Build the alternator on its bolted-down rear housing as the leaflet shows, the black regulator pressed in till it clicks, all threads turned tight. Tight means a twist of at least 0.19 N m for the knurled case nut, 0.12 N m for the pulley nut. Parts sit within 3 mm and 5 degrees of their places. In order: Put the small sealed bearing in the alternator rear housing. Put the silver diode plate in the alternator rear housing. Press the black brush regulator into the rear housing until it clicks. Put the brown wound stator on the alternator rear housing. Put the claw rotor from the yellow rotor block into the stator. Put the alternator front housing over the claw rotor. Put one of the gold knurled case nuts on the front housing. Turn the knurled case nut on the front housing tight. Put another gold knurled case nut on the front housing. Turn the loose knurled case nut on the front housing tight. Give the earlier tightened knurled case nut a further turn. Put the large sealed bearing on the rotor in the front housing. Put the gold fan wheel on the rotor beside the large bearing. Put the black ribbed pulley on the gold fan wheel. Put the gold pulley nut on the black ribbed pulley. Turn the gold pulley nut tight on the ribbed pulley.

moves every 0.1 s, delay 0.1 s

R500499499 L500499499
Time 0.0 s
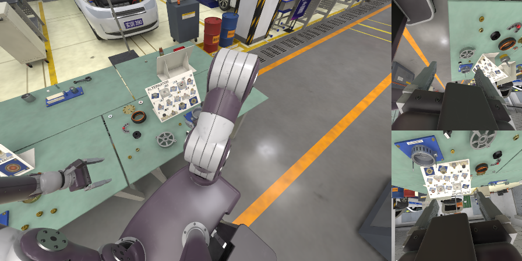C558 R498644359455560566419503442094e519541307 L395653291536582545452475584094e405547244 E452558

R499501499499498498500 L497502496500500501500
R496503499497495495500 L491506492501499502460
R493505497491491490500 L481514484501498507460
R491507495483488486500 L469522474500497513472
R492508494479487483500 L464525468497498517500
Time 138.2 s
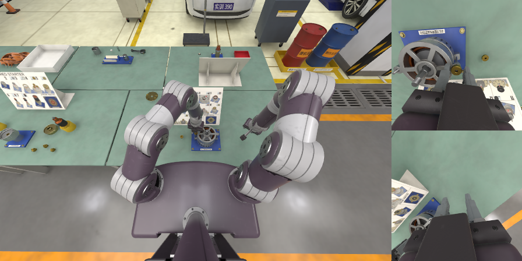C562 R582679346515592536581510442041e566559307 L500702352500600499402500519033e485582324 E500562

L499500499500443500500
L499500499500441500500
L498499499500441500500
L498499498500441500500
L499499498500441501500
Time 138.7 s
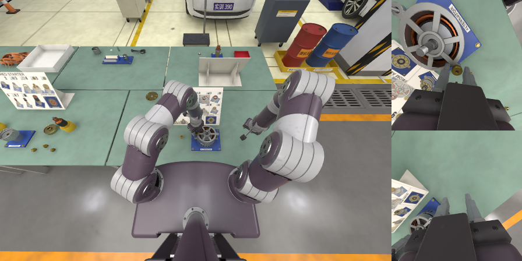C562 R582679346515592536581510442041e566559306 L500702352501600499436500423033e485582324 E500562

L499499499500441501500
L499499499500441500500
L499499498500440500500
L499499498500441500500
L500500499500442500500
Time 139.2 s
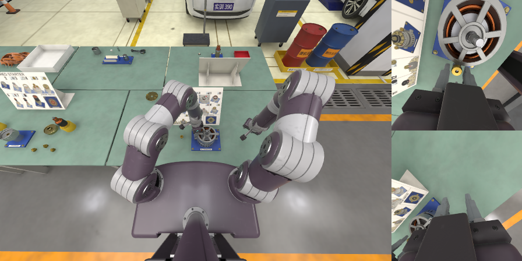C562 R582679346515592536581510442041e566559307 L500702352500600500542500409033e485582324 E500562

L500500499500442500500
L500499499500441500500
L499499499500441500500
L499499499500441500500
L500499499500441500500
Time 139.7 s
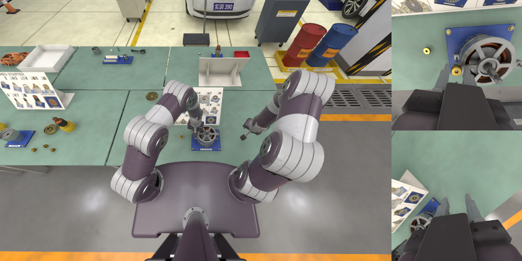C562 R582679346515592536581510442041e566559307 L500702352500600500600500498033e485582324 E500562

L500499499500441500500
L500499499500441500500
L500499499500441500500
L499499499500441500500
L499499500500441500500
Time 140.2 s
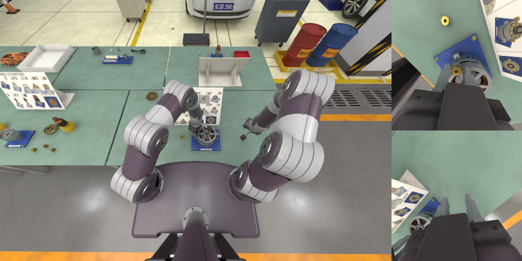C562 R582679346515592536581510442041e566559307 L500702352500600500545500589033e486582324 E500562

L499500500500441500500
L499500499500441500500
L499499499500441500500
L499499500500444501500
L499499500500464501500
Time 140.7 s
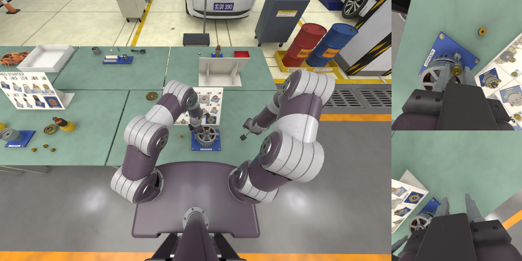C562 R582679346515592536581510442041e566559307 L500702352500600499440501580033e486582324 E500562

L499499499501487500466
hold
hold
hold
L499499499500503500500
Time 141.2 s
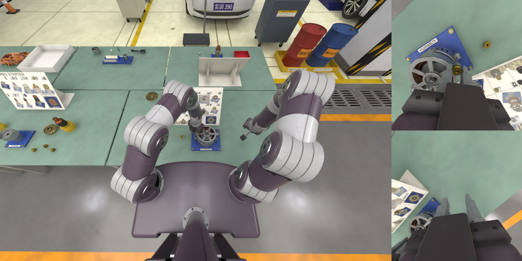C562 R582679346515592536581510442041e566559307 L500702352500600500424500565023e485582324 E500562

L499499499500523500500
L499499499500546500500
L499499499500556500500
L499499499500558500500
L498499499500559500500
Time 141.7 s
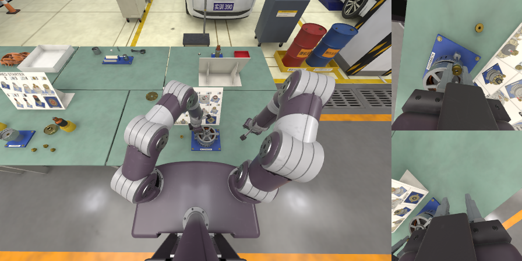C562 R582679346515592536581510442041e565559307 L500702352500600500493500600023e486582324 E500562

L498499499500559499500
L498499499500559499500
L498499499500559500500
L498499500500559500500
L498499500500559500500
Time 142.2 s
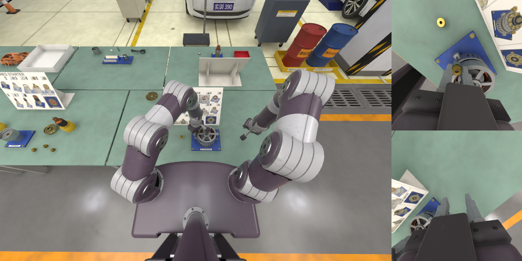C562 R582679346515592536581510442041e566559307 L500702352501600499587500550023e485582324 E500562

L498499500501559500500
L498499500501559500500
L498499501500559500500
L498499501500559500500
L499499501501558499500
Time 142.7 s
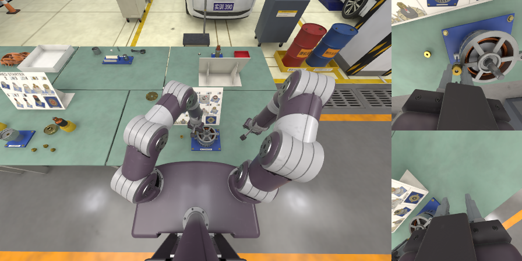C562 R582679346515592536581510442041e565559307 L500702352500600499582500443023e485582324 E500562

L499499501500559499500
L499499501500559499500
L499499501500559499500
L500499501500559499500
L500499501500559500500
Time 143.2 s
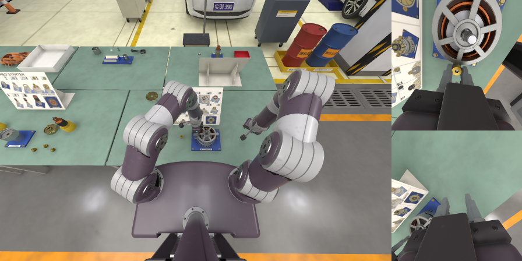C562 R582679346515592536581510442041e566559307 L500702352500600500485500401023e485582324 E500562

L500499500500559500500
L500499500500558500500
L500500500500559499500
L500500500500559499500
L500500499500559500500
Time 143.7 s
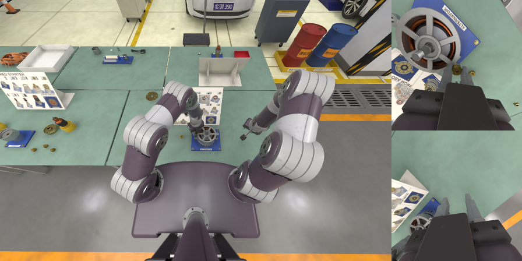C562 R582679346515592536581510442041e566559307 L500702352500600499408500460023e485583324 E500562

L500500499500557500500
L500500499500537499500
L499499499500514499500
hold
hold
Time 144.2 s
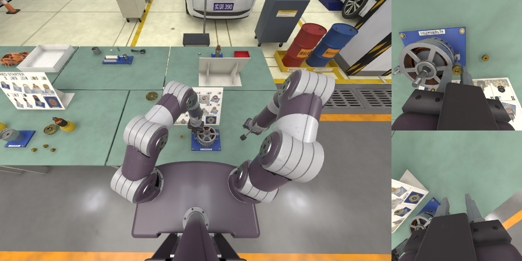C562 R582679346515592536581510442041e565559307 L500702352500600499403500525023e485583324 E500562

L499499499500499500512
hold
hold
hold
hold
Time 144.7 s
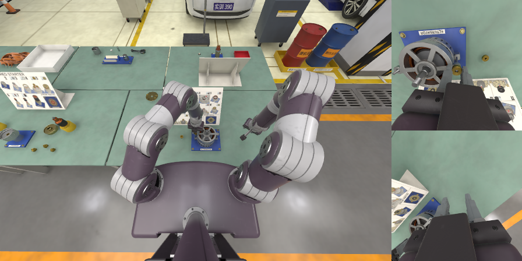C562 R582679346515592536581510442041e566559307 L500702352500600499403500525025e485583324 E500562

hold
hold
hold
R492499501500496499500 L499493499
R483500502500492499500 L498486499501499500500
R468500504499484497500 L494483499502494499500
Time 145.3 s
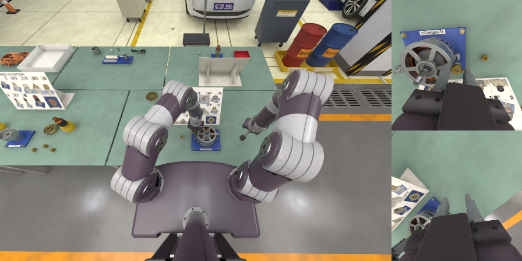C562 R579680347513592537584509447041e564559307 L500699352500600500403500524035e485580323 E500562

R454500506499476496500 L488482497502487498500
R444500506498469494500 L479480497506475496500
R440500505498464493500 L473478496510464493500
R441501503499462493500 L473480495511460491500
R444501501500463493500 L475484495511460490500
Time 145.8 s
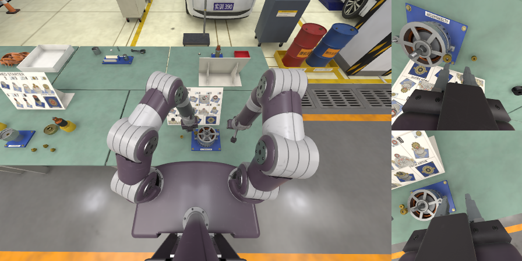C562 R551680350502592538600496502041e549559310 L490689351507599516404511473035e476567317 E500562

R448502501501465493500 L476488495509462489500
R452503501501466493500 L476491494506464489500
R452505501501466493500 L475494493504463489500
R448507501503463492500 L473497492501459489500
R443510501504460491500 L470500491498454488500
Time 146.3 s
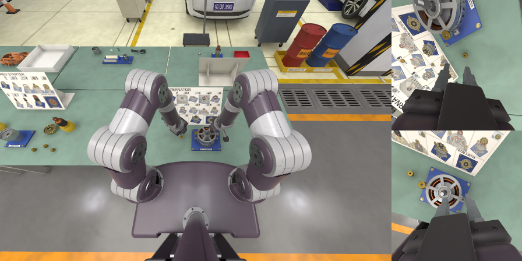C562 R524683351491592538576481563041e534563311 L476685348509594532451533419035e467563313 E500562

R441513501505459491500 L468504491497451487500
R443515501505461492500 L469506491498453487500
R457513500504471494500 L476505494499464490500
R472510499502481496500 L483504497500475494500
R480509499502486498500 L488503498500481496500
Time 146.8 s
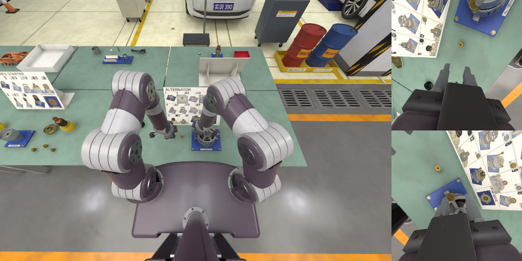C562 R500690352482592536524469592041e520571313 L462687345504594535525533409035e459564314 E500562

R482509500502487498500 L489502498500483496500
R482509500501488497500 L488502498500482495500
R475515500497484493500 L482501498501477494500
R465526501490477487500 L472499498502467492500
R462535502484474483500 L469498497501466491500
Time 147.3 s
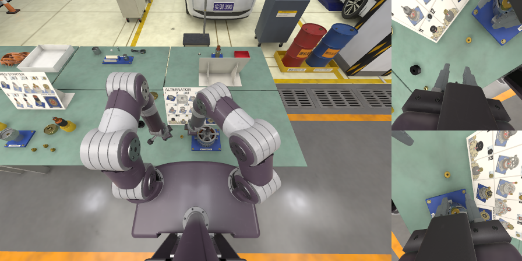C562 R486699353483596524491474596041e510580316 L452688344499593537566528430035e453566315 E500562

R465540503482477483500 L476497498501475494500
R474537503485482487500 L486497498501486497500
R486530503492489493500
R495522502497495498500
R499517501499498500500 L502498499
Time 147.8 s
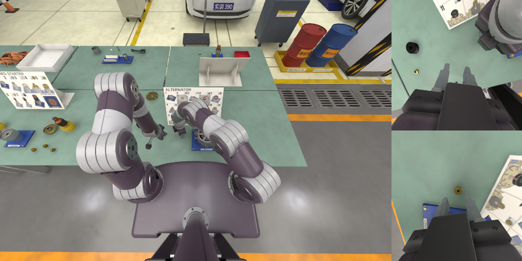C562 R475718354501600500461501592041e501605321 L445688343496593537582524449035e449565313 E500562

R501511500
hold
hold
hold
hold
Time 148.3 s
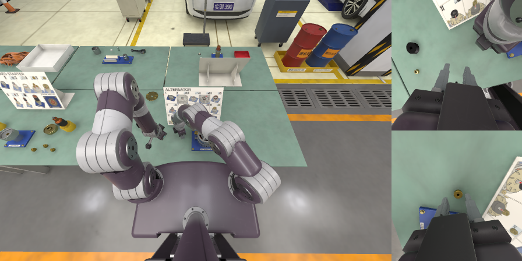C562 R474721355500600500460500592041e501608322 L445688343496593537582524449035e449565313 E500562

hold
hold
hold
R502499500 L502499499
L503499499
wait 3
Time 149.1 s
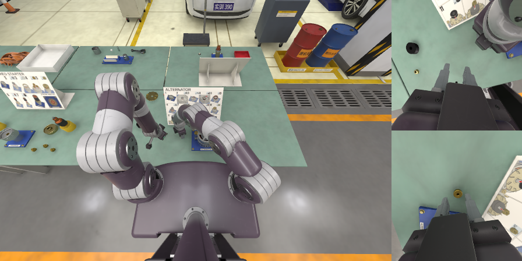C562 R475721355500600500461500592041e501608322 L446688343496593537582524449035e449565313 E500562

R500504500501494500500 Le500500495
R500509500501489500500
R501513500500489500500
R501515501500491501500 L501498499
R501515500500494501500
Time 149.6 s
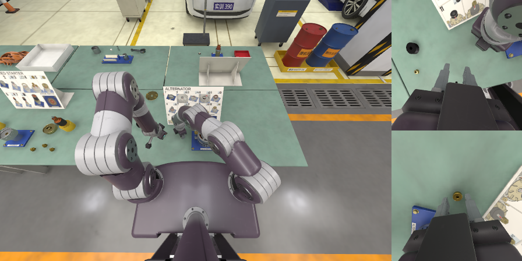C562 R475725356500600500447500585041e501612322 L446686343496593537582524449035e449563312 E500562

R501511499
R501505499
hold
hold
R501499499501500500460
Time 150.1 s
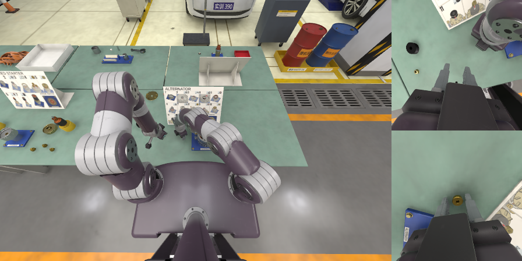C562 R475728355500600500445500584041e501615322 L446686343496593537582524448035e449563312 E500562

hold
hold
hold
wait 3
R500499500e504507496
Re507511492
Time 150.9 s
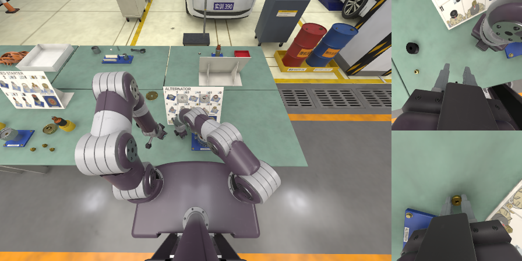C562 R475728356500600501445499584024e502616321 L446686343496593537582524448035e449563312 E500562

R501499499e508511491 Le500500500
Re508511491
Re508513491
Re508514491
R501494499
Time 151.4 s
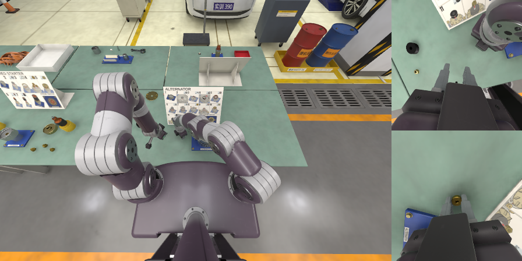C562 R475729355500600501445499584024e506623316 L446686343496593537582524448035e449564312 E500562

R501486499
R502473501503496502500
R505459505509491506500
R513451509517486509500
R522448512524484511500
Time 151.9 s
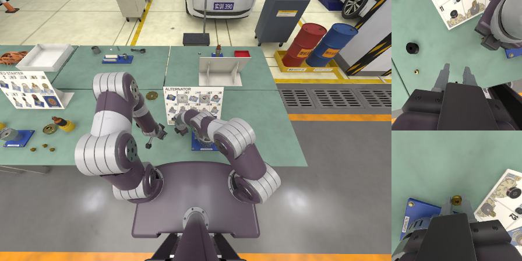C562 R477712358490598515436482575024e511604311 L446686343496593537582524448035e450564312 E500562

R531450512524483507500
R539454512520482500500
R545461509513482494500
R550467506508483489500
R556472503505483486500
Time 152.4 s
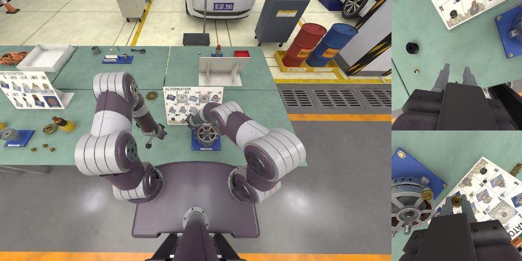C562 R495691363480590539418463544024e524585304 L445686344496593537582524448035e449564312 E500562

R560479498501484485500e527479491
R562488491493486485500e525485496 Le500500498
R563497483483487485500
R558507477477489487500
R552516474476492490500
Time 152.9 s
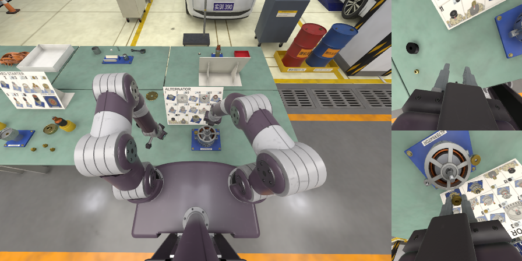C562 R528685357495598517402491519024e540574305 L445686344496593537582524448035e449564312 E500562

R538520478483495494500
R523520484491496497500
R511517491
R504514496
R501509498500500499500
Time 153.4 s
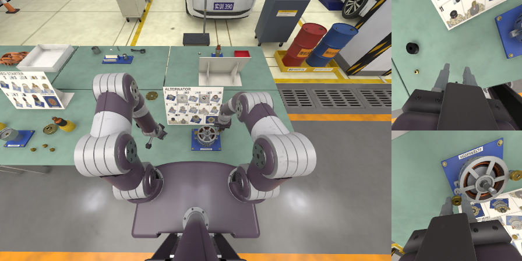C562 R540695350499600500401499514024e543580311 L445686343496593537582524449035e449564312 E500562

R500503499
hold
hold
R500499499
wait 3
R498502499
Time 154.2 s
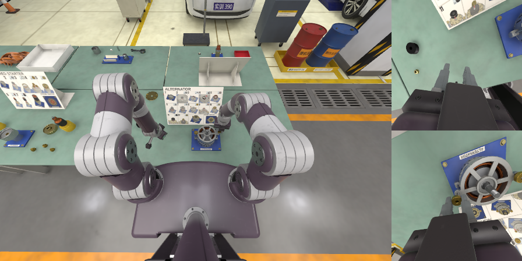C562 R540696350500600500401500514024e543581311 L445686343496593537582524448035e449564312 E500562

R496505499
R496507499
R499508499
R500508499
R500508499500504500500
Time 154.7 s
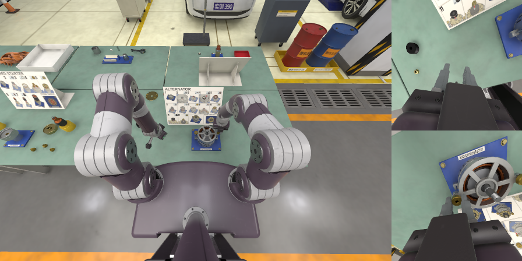C562 R539700350500600500401500514024e542584312 L445686343496593537582524448035e449564312 E500562

R501504499500524501500
R501503498500546501500
R501503498500556501500
R501503498500557501500e500504498
R501503498499557501500e500504497 Le500499503
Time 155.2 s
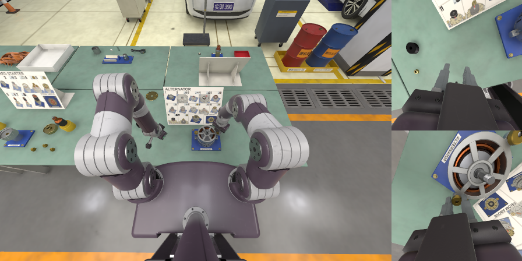C562 R539700350500600501440500580024e543584313 L446686344496593537582524448035e449564312 E500562

R501503498499558501500
R501503498500558501500
R501503498500558501500
R501503498500558501500
R501503498500558501500
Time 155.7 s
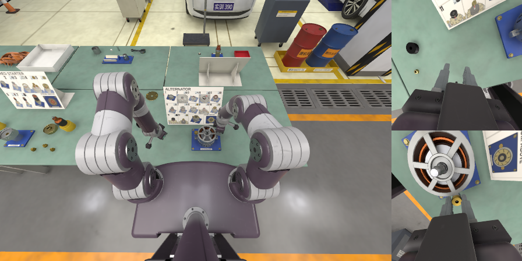C562 R539701350500600500543500590024e543584313 L446686344496593537582524448035e449564313 E500562

R501503498500558501500
R501503498500558501500
R500503498499558501500e500504499
R500503498499558501500
R500503498500558501500
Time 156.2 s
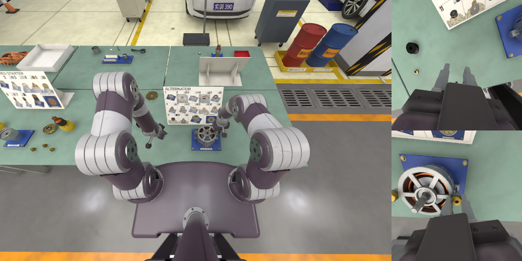C562 R539700350500600500600500503024e543583313 L446685344496593537582524448035e449563312 E500562

R500503498500557501500
R500503498500558502500
R500503498500558502500
R500503498500558501500e501503500
R500503498500554501500
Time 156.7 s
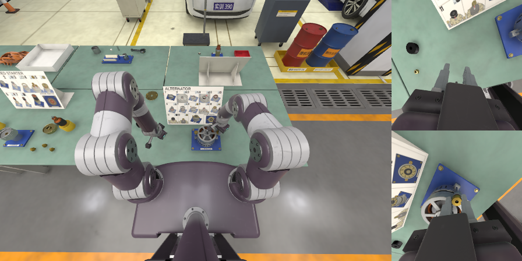C562 R539700350500600500550500413024e542583313 L446685344496593537582524448035e449563312 E500562

R501503498500534501500
hold
hold
R501503498500501500500
hold
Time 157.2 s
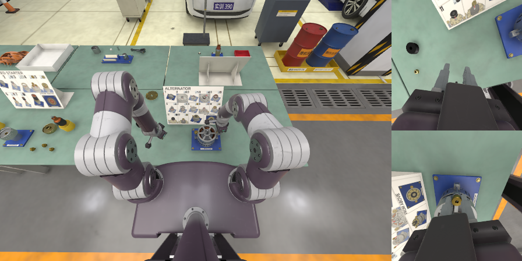C562 R539700350500600500522500402024e543583313 L446685344496593537582524448035e449563312 E500562

hold
R501503498500500500510
hold
hold
hold
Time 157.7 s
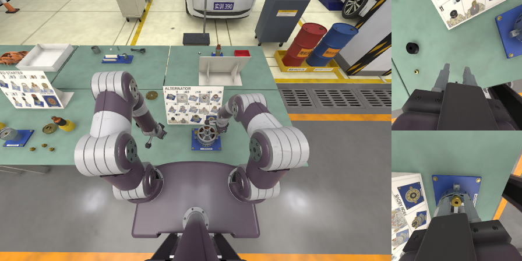C562 R539700350500600500521500402034e542584313 L445685343496593537582524448035e449563311 E500562

R500499498500496500500
R500498498500476500500
R500498499500454500500
R501499499500445500500
R501499499500443499500e501502497 Le500500501
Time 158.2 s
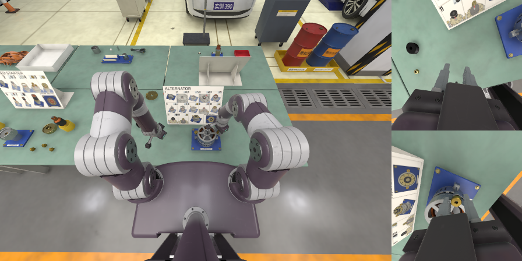C562 R539700349500600500571500430034e543583313 L445685343496593537582524448035e449563312 E500562

R501499499501442499500
R500499499500442500500
R500499499500443499500
R501499500500443499500
R501499500500442499500
